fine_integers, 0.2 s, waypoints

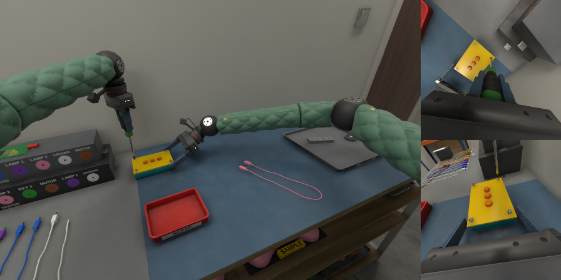R 912 24 32, 13 87 -47, 99 -15 0, 110. L 972 142 183, 0 -1 -100, 94 33 0, 29. Base. Camera 267 210 487, 74 -44 -51, -53 -85 -4
91200,2355,3215,-17022,-14539,-10150,11000,97250,14240,18268,18183,25575,-60,2925,0,0,0

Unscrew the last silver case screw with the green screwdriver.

91209,2409,3158,-17083,-14515,-10220,11000,97384,14300,18205,15494,27299,-65,1041,4,-3,-7
